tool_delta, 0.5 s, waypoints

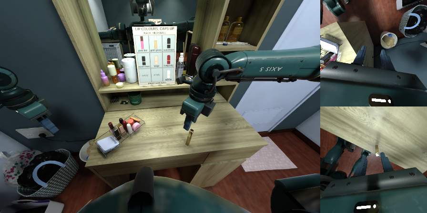R 110 300 252, -4 100 2, 68 1 73, 39. L -424 331 256, 0 100 0, -91 0 42, 42. Base. Head -7 41. Camera 1213, 0 66 75, 100 0 0

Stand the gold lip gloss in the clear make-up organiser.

R489506515499495501500 L500500500
